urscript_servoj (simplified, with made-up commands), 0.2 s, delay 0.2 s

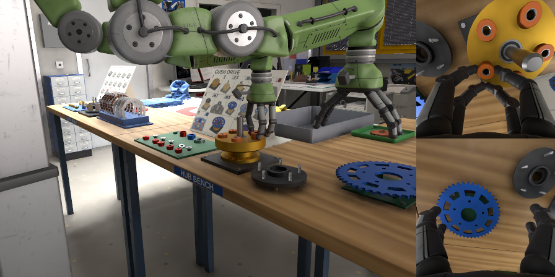R joints 27 -1 81 23 134 128 17, 506 -413 1002, 0 -1 -100, 0 100 -1, 126, tips 18 -85 140, 18 85 140, -18 85 140, -18 -85 140. L joints -35 31 36 29 39 -117 -44, 542 -127 947, 0 0 -100, 47 88 0, 25, tips 19 21 146, 18 -20 147, -18 -6 146, -18 6 146. Torso joints 800. Base. Camera -272 -695 1183, 70 67 -25, 69 -72 -3
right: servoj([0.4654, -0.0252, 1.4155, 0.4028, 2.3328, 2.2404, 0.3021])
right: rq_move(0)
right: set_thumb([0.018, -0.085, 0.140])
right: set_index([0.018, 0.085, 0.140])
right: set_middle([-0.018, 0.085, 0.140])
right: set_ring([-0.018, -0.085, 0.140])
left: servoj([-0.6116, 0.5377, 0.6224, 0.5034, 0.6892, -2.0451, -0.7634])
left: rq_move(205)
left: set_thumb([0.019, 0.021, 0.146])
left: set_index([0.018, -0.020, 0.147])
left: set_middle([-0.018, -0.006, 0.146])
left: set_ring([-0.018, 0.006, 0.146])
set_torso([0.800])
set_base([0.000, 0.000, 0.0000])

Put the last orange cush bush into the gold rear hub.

left: rq_move(192)
left: set_thumb([0.019, 0.025, 0.146])
left: set_index([0.018, -0.023, 0.146])
left: set_middle([-0.018, -0.008, 0.146])
left: set_ring([-0.018, 0.009, 0.146])
set_base([0.000, 0.000, -0.0003])
